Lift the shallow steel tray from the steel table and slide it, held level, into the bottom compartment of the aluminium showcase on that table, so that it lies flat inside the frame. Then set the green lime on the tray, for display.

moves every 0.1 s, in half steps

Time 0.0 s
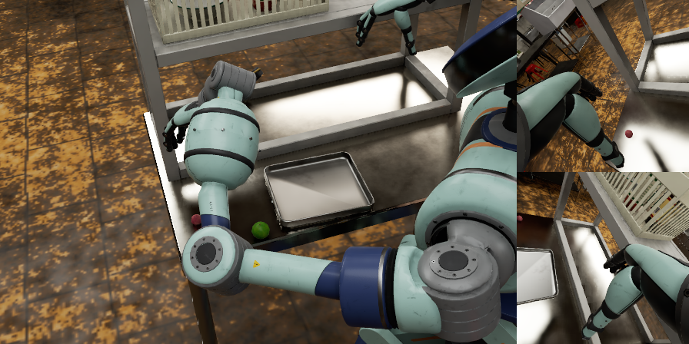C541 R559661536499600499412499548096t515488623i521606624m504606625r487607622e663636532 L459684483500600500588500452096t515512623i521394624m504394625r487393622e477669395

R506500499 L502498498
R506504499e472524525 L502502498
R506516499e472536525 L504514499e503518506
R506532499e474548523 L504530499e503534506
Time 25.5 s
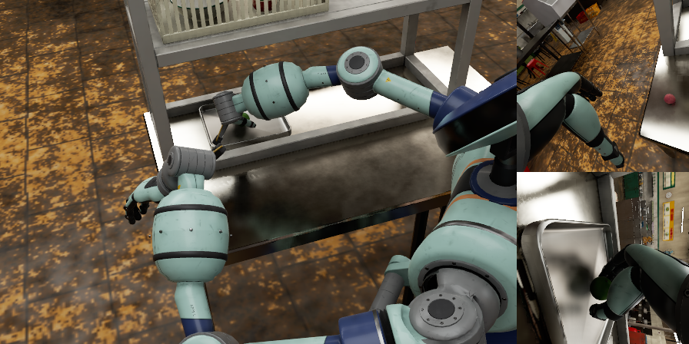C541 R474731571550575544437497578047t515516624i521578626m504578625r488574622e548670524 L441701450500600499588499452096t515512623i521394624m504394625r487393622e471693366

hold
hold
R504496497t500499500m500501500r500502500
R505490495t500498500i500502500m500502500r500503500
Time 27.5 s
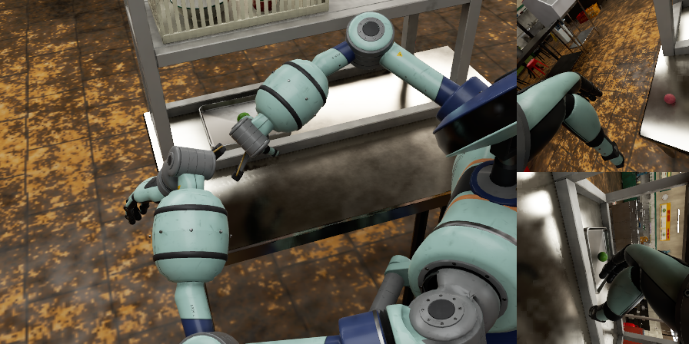C541 R490713519550575544437496578051t515514624i521580626m504580625r488581622e550647518 L441701450500600499588499452096t515512623i521394624m504394625r487393622e471693366

hold
hold
hold
hold
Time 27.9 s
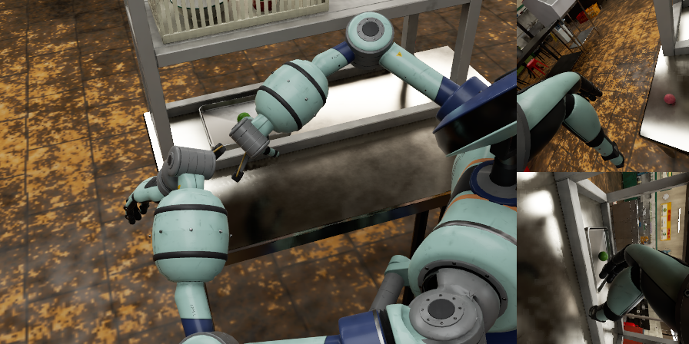C541 R490713518550575544437497578051t515514624i521580626m504580625r488581622e550647518 L441701450500600499588499452096t515512623i521394624m504394625r487393622e471693366

hold
hold
hold
hold
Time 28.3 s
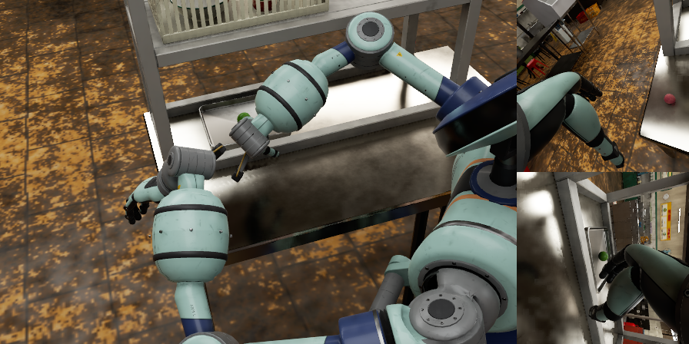C541 R490713518550575544437497578051t515514624i521580626m504580625r488581622e550647518 L441701450500600499588499452096t515512623i521394624m504394625r487393622e471693366

hold
hold
hold
hold
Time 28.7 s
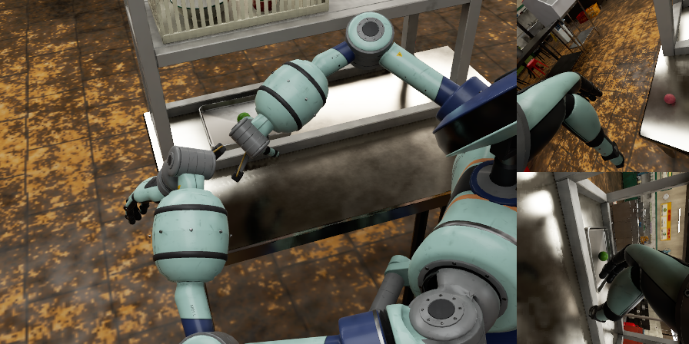C541 R490713518550575544437497578051t515514624i521580626m504580625r488581622e550647518 L441701450500600499588499452096t515512623i521394624m504394625r487393622e471693366

done
